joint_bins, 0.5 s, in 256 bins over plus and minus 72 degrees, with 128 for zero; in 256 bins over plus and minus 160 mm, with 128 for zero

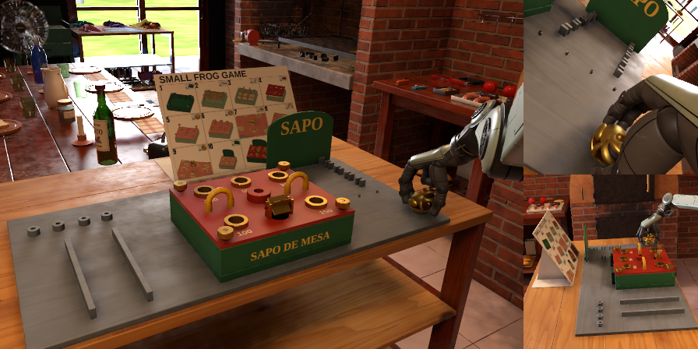R joints 37 47 39 31 -64 -58, 724 -352 37, 0 0 -100, 97 23 0, 56, tips 20 18 149, 31 93 150, 8 93 150, -14 48 80. Torso joints 791. Base. Camera -118 308 522, 88 -27 -39, -28 -96 3

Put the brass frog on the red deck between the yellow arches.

128 128 128 128 128 128 93 128 133 128 128 125 128 128 126 127 128 128 128 128 128 128 128
